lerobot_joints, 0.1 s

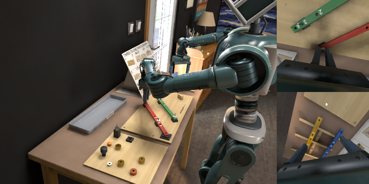R joints 78 80 -89 110 -96 80 -100, 389 -399 104, 1 0 -100, 76 65 0, 110. L joints 67 3 -79 70 65 -91 63, 487 -34 52, 0 0 -100, 1 100 0, 16. Torso joints 494. Base. Camera 102 1058 642, 33 -84 -43, -92 -39 4
{"right_j1.pos": 77.9, "right_j2.pos": 79.8, "right_j3.pos": -89.4, "right_j4.pos": 109.6, "right_j5.pos": -96.1, "right_j6.pos": 79.8, "right_j7.pos": -99.8, "right_grip.pos": 100, "left_j1.pos": 67.4, "left_j2.pos": 3.4, "left_j3.pos": -79.0, "left_j4.pos": 69.7, "left_j5.pos": 65.5, "left_j6.pos": -90.6, "left_j7.pos": 63.1, "left_grip.pos": 15, "t1.pos": 493.9, "forward.pos": 0.0, "left.pos": 0.0, "turn_left.pos": 0.0}

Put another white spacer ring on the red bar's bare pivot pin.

{"right_j1.pos": 77.9, "right_j2.pos": 79.9, "right_j3.pos": -89.4, "right_j4.pos": 109.6, "right_j5.pos": -96.1, "right_j6.pos": 79.8, "right_j7.pos": -99.8, "right_grip.pos": 100, "left_j1.pos": 67.2, "left_j2.pos": 3.3, "left_j3.pos": -79.0, "left_j4.pos": 70.0, "left_j5.pos": 65.3, "left_j6.pos": -90.6, "left_j7.pos": 63.5, "left_grip.pos": 0, "t1.pos": 493.9, "forward.pos": 0.0, "left.pos": 0.0, "turn_left.pos": 0.0}
